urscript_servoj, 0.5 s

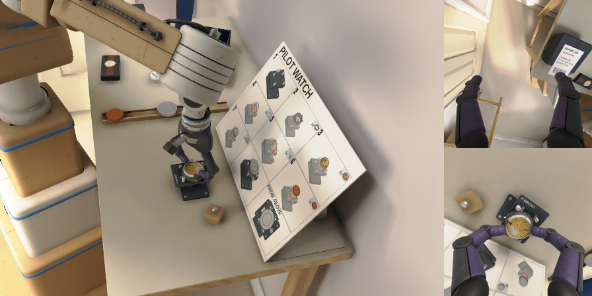R joints 76 69 -114 116 -58 -20 33, 249 -403 917, 0 0 -100, -17 99 0, 39, tips 0 -27 130, 0 28 130. L joints 109 44 -125 70 -74 20 -155, 445 449 1084, 0 0 -100, 0 -100 0, 126, tips 0 75 146, 0 -74 147. Torso joints 656. Base. Camera -158 -962 1693, 46 53 -71, 80 -59 8
servoj([1.3278, 1.1978, -1.9842, 2.0273, -1.0111, -0.3525, 0.5795]) # right
rq_move(177) # right
set_thumb([0.000, -0.027, 0.130]) # right
set_index([0.000, 0.028, 0.130]) # right
servoj([1.9043, 0.7693, -2.1802, 1.2263, -1.2940, 0.3469, -2.7090]) # left
rq_move(0) # left
set_thumb([0.000, 0.075, 0.146]) # left
set_index([0.000, -0.074, 0.147]) # left
set_torso([0.656])
set_base([0.000, 0.000, 0.0000])

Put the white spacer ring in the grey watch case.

servoj([1.3161, 1.1935, -1.9867, 2.0172, -0.9969, -0.3567, 0.5708]) # right
rq_move(184) # right
set_thumb([0.000, -0.026, 0.130]) # right
set_index([0.000, 0.027, 0.130]) # right
